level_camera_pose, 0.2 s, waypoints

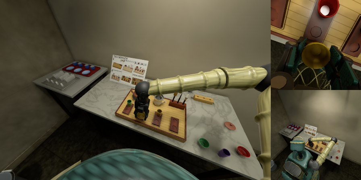R 40 534 341, 0 100 1, 95 0 -30, 52. Base. Camera 654, 0 67 74, 100 0 0
R510633335500600501595500470052 B500500500

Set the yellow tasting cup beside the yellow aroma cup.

R525633333500600500595500470042
